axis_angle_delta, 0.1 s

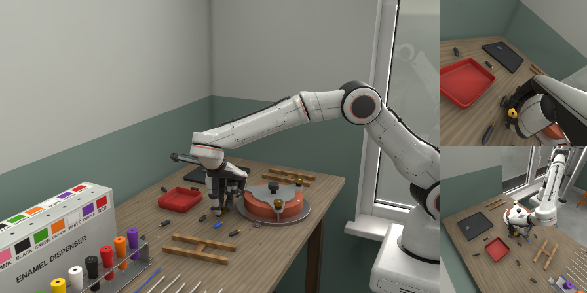R 659 178 21, 0 0 -100, 11 -99 0, 19, tips 21 47 176, 34 86 178, 8 89 178, -14 61 80, -31 59 73. Base. Camera 47 1217 648, 48 -81 -33, -86 -50 -1

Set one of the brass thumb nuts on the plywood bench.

position: -0.1 0.0 -0.3; rotation: -0.19 0.80 0.58 0.3; gripper: 0.4; thumb: 0.2 0.8 -0.2; index: -0.1 -0.4 -0.1; middle: 0.0 -0.5 -0.2; ring: 0.0 0.0 0.0; little: 0.1 -0.1 0.0
base: 0.0 0.0 0.0
